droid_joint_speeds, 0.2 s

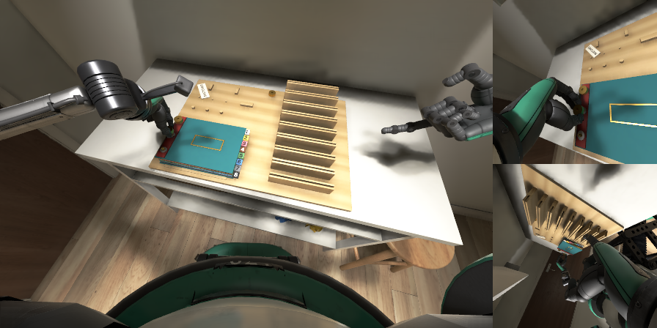R joints -10 55 36 110 -52 89 -56, 401 -306 238, 32 91 27, -7 31 -95, 56, tips 17 21 106, 26 143 97, 6 40 64, -10 38 59, -21 38 54. L joints 68 69 -69 134 41 -86 82, 448 223 81, 0 0 -100, -95 -31 0, 16, tips 15 -27 125, 23 -58 125, 6 -57 125, -10 -43 56, -22 -42 50. Torso joints 233. Base. Head 1 52. Camera 132 2 446, 49 1 -87, 2 -100 0

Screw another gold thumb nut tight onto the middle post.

[0.00, 0.00, -0.01, -0.01, 0.00, 0.00, 0.00, 0.42, 0.000, 0.000, 0.000, 0.000, 0.000, 0.000, 0.000, 0.000, 0.000, 0.000, 0.000, 0.000, 0.000, 0.000, 0.000, 0.00, -0.01, -0.01, -0.02, -0.01, 0.01, 0.00, 0.99, 0.000, 0.000, 0.000, 0.000, 0.000, 0.000, 0.000, 0.000, 0.000, 0.000, 0.000, 0.000, 0.000, 0.000, 0.000, 0.000, 0.000, 0.000, 0.00, 0.00, 0.00]
